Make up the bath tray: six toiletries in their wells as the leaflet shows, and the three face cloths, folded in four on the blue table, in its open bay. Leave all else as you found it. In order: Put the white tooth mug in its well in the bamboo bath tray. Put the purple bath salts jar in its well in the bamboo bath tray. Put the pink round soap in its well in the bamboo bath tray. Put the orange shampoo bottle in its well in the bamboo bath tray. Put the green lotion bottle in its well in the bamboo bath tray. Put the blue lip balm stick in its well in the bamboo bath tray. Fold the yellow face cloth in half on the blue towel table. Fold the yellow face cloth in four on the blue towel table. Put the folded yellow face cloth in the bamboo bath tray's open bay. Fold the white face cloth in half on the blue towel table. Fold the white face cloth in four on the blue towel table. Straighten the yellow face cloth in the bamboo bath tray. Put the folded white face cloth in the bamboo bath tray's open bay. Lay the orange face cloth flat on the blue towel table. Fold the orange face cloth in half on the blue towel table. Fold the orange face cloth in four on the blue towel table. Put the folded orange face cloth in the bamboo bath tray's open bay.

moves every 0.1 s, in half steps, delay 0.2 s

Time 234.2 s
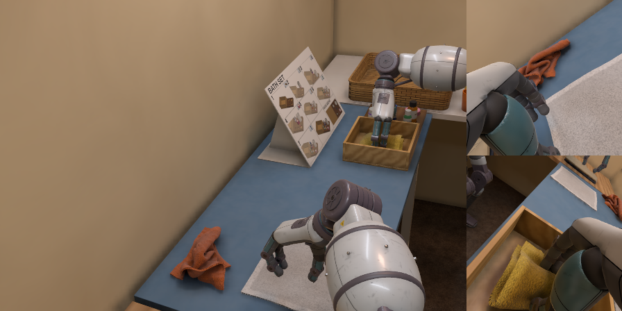C531 R609715621500600499458499409049t522528653i529594654m506601654e709652591 L522700457498600501589502455052t521478653i530406655m506405654e555655328

Rt500498500
Ri500500501
hold
hold
Rt500499501
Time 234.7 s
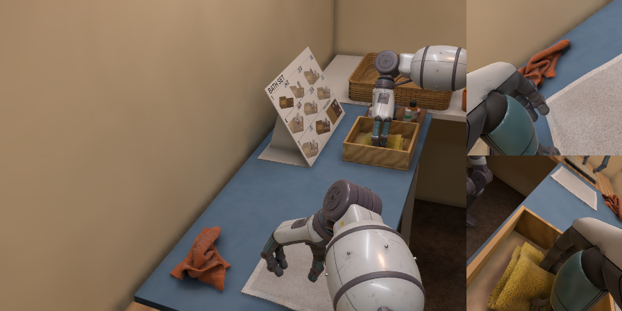C531 R609715621500600499458499409049t522526652i529593654m506598654e709652591 L522700457498600501589502455052t521478653i530406655m506405654e555655328

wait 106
Rt500496500i500504500m500502501
R500502500t500488500i500511500m500508501
Rt500483500i500515500m500511500
Rt500486500i500513500m500509500
Ri501509500m500507500
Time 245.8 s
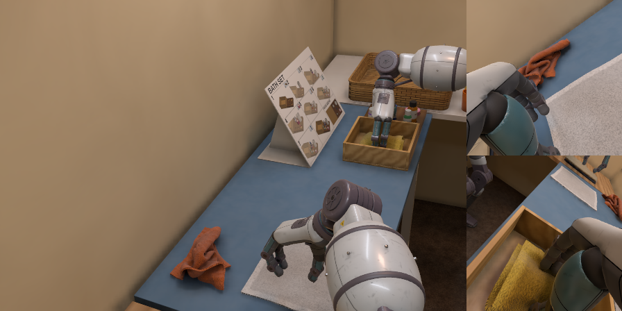C531 R609716621500600499458499409069t521514654i529603655m506605655e709652591 L522700457498600501589502455052t521478653i530406655m506405654e555655328

Ri501506500m499504500
Ri501504499
Ri500502499
Rt500503500m500499500
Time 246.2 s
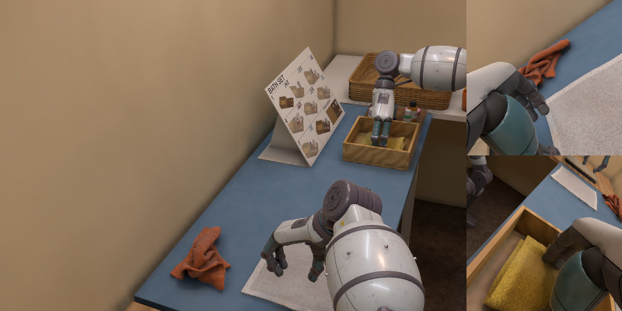C531 R609716621500600499458499409085t521507653i530612655m506612655e709652591 L522700457498600501589502455052t521478653i530406655m506405654e555655328

R500502500t500507500i500497501m500498500
Rt500510500i500494501m500496500
Rt500507500
R500502500t500503500m500497500
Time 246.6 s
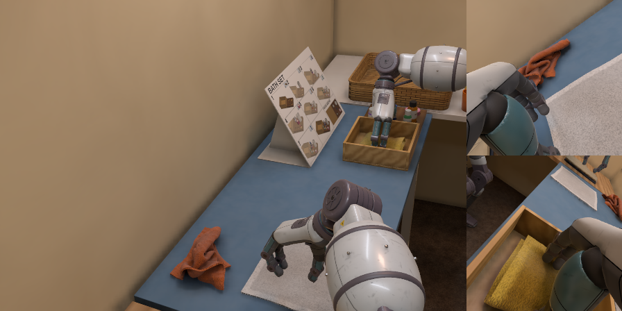C531 R609716621500600499458499409080t521511653i530611655m505611655e709652591 L522700457498600501589502455052t521478653i530406655m506405654e555655328

Ri500498500m500497500
Rt500499500
hold
Rm500498500
Rt500499500
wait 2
Rt500499500
R499496502
R499486502
R500470500
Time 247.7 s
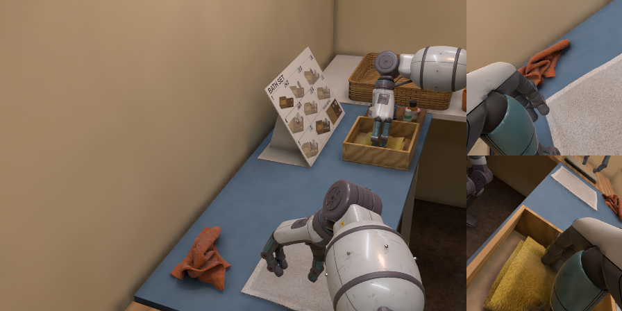C531 R609716621500600498458498409072t521514654i530607655m506606655e709652591 L522700457498600501589502455052t521478653i530406655m506405654e555655328

R500456500
R500448500500502500500t500496500m500501500
R498446499t500493500i500503500m500504500
R496450495500504500500
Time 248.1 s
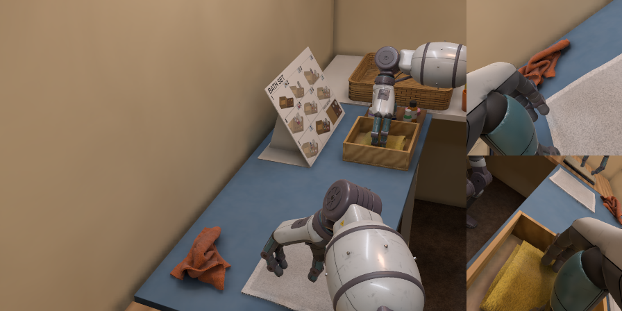C531 R609709621500600499458499409072t521513654i530606655m506605655e710649592 L522700457498600501589502455052t521478653i530406655m506405654e555655328

R490454490500508500500
R483460481498516499500
R476466473497524501500
R472470468499528502500
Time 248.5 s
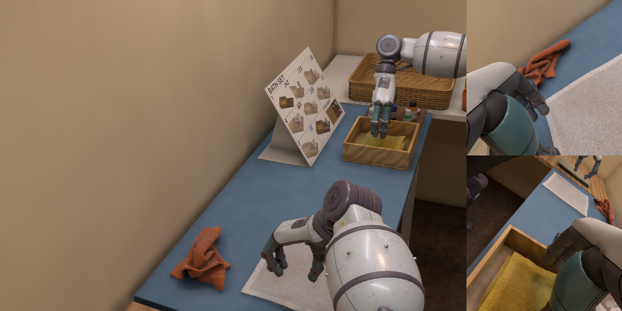C531 R607699620500600499454499411082t521507654i530609655m506609655e712645593 L522700457498600501589502455052t521478653i530406655m506405654e555655328

R470472467500530500500
R473476471500526500500e519488499
R477484476499520502500e514490499
R484490484499514502500
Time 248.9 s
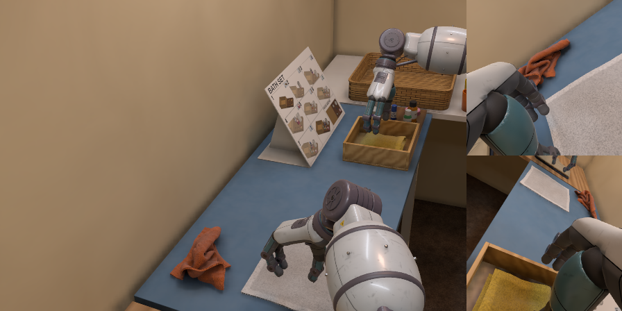C531 R602693614500600499438499422082t521507654i530609655m506609655e716644593 L522700457498600501589502455052t521478653i530406655m506405654e555655328

hold
hold
hold
hold
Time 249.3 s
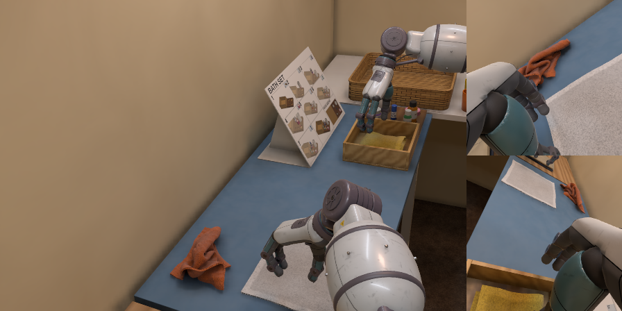C531 R599692611499600499432499427082t521507654i530609655m506609655e717643593 L522700457498600501589502455052t521478653i530406655m506405654e555655328

R492500486500506500500t500503500i500498500m500496500 L500502500
R482500471500514500500t500506500i500495500m500493500 L500504500
R468500450500524500500t500510500i500492500m500490500 L500506500
R459500438502530501500t500511500i500490500m500490500 L500508500
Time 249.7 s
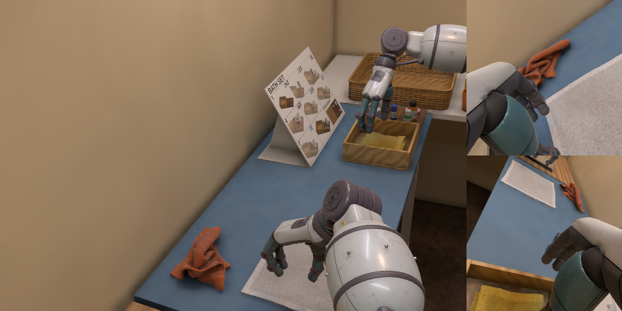C531 R598692610499600498431498428081t521507654i530609655m506608655e717643592 L522700457498600501589502455052t521478653i530406655m506405654e555655328

R456502430502534501500t500509500i500490500m500495500 L502508501
R455502429499534502500t500502500i500496500m500496500 L502510501
R454502431499536502500t500502500i500496500 L502508501
R454502431499536502500t500500499 L500510500
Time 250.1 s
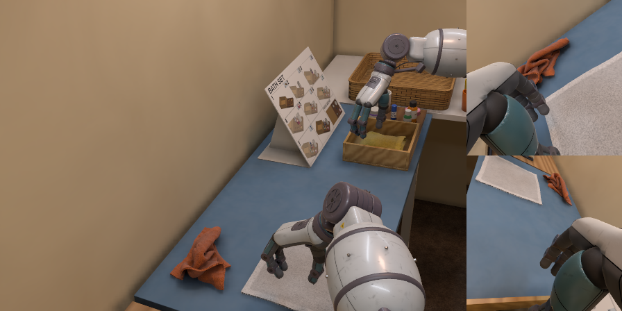C531 R590692597500600500416499445056t521520654i530596655m506597655e719644591 L522702457498600501589502455052t521478653i530406655m506405654e556656328

R454502431501534503500t500506499i500494499m500497499 L500508500
R455502429501534503500t500501500i500500499m500499500 L500508500
R453502428502534501500i500501500 L500508500
R454502426500534500500m500501500 L500508500
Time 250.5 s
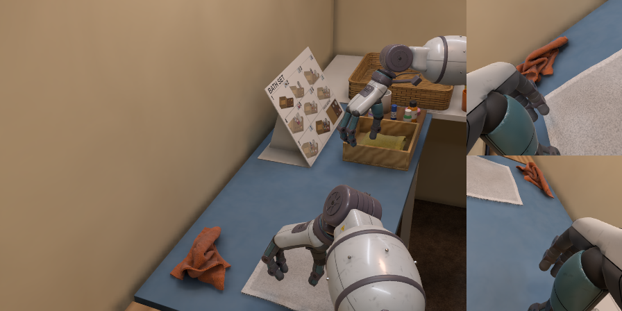C531 R581692583499600500406499467050t521523653i530592654m506594654e717648590 L522704457498600501589502455052t521478653i530406655m506405654e556656328

R455504425499534502500 L500510500
R457506421499534502500e452574471 L502510501
R458506415501532503500e443580466 L503510499
R460508411502528501500e436580462 L503510499
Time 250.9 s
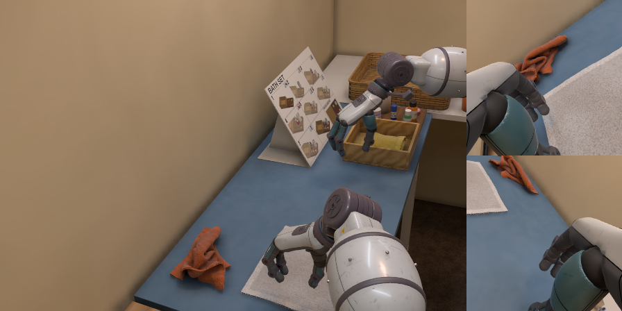C531 R573693571499600500401499487052t521521653i530594655m506594654e711656588 L522705457498600501589502455052t521478653i530406655m506405654e557657328

R464510409502524501500e434574459 L500508500
R465510407500522500500e430572452 L499508502
R467512406500522500500 L500510500
R466512408500522500500 L500510500
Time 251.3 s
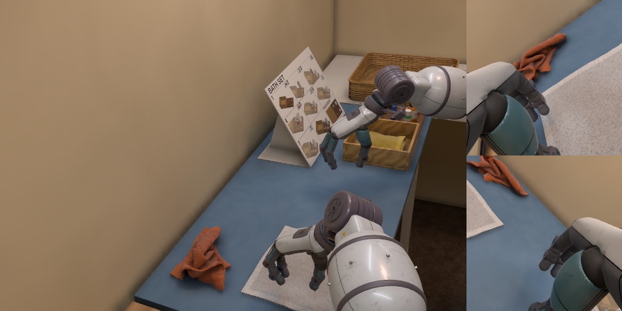C531 R564695551498600501400498510053t521521653i530594655m506594654e695675578 L522708457498600501589502455052t521478653i530406655m506405654e557658329

R466514408500522500500 L502510501
R466512408500522500500 L502508501
R466512408500522500500 L500508500
R466512408501522498500 L500508500
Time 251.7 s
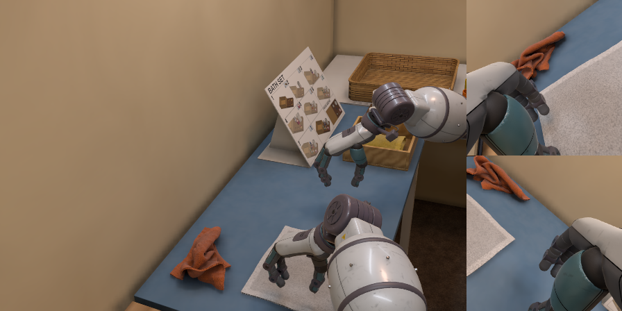C531 R557697532498600500403498525053t521521653i530594655m506594654e680688566 L522709458498600501589502455052t521478653i530406655m506405654e558659329

R468514414501524498500 L500508500
R472520423500524500500 L502508501
R477542435500518500500 L502510501
R482562446 L502508501
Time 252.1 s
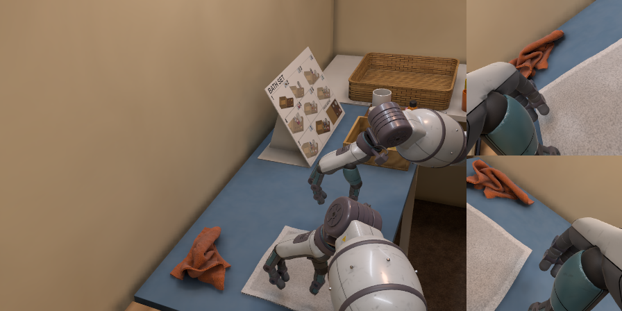C531 R550700514499600501409499541053t521521653i530594655m506594654e665698551 L522711458498600501589502455052t521478653i530406655m506405654e558660329

R489564466e508516477 L502508501
R494552485 L500504500500502500500
R498530499
R500514500
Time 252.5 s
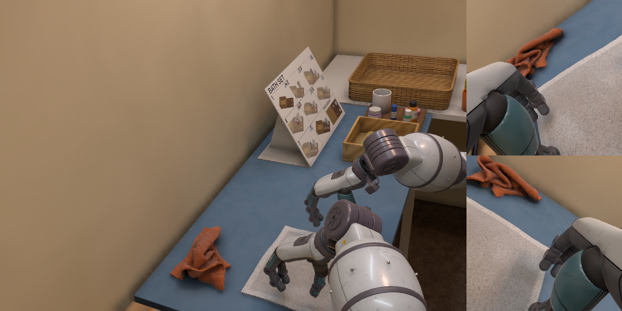C531 R547710505499600501411499546053t521521653i530594655m506594654e664702545 L523713458498600501589502455052t521478653i530406655m506405654e558660329

hold
L500500500
hold
R502502501 L500504500
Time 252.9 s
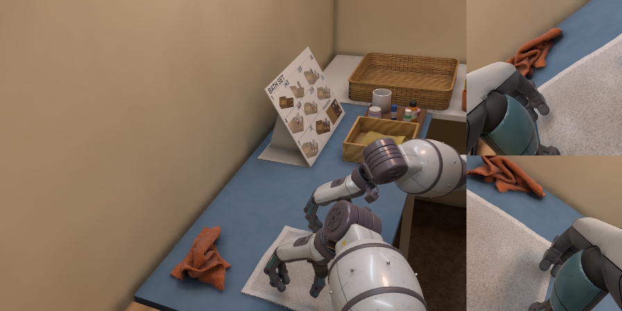C531 R547713505499600501411498546053t521521653i530594655m506594654e665702544 L523713458498600501589502454052t521478653i530406655m506405654e558660328

R500508500 L500508500
R500514500 L500516500
R500522500 L500522500
R499522502 L500526500
R499520502 L500520500500498500500
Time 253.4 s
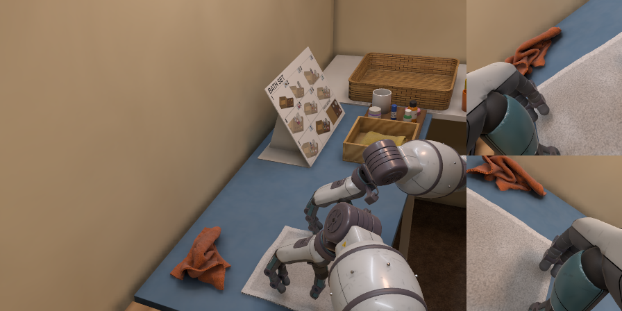C531 R547715505499600501411499546053t521521653i530594655m506594654e666703544 L523714458498600501589502454052t521478653i530406655m506405654e559661328

R499512502 L500512500
R500506500
hold
hold
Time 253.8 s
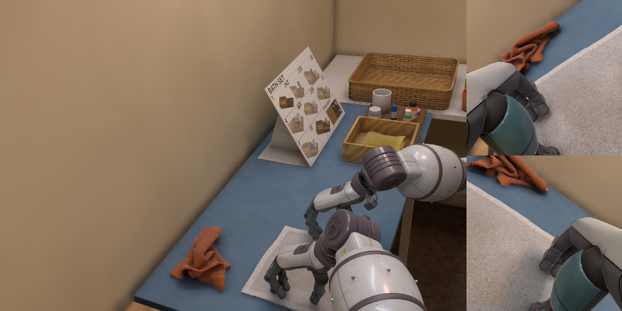C531 R547719505499600501411499546053t521521653i530594655m506594654e668703544 L523719458499600501589502455052t521478653i530406655m506405654e560662329

hold
R500502500 L500502500
R500504500 L500504500
R500506500 L500508500
R500506500 L500508500
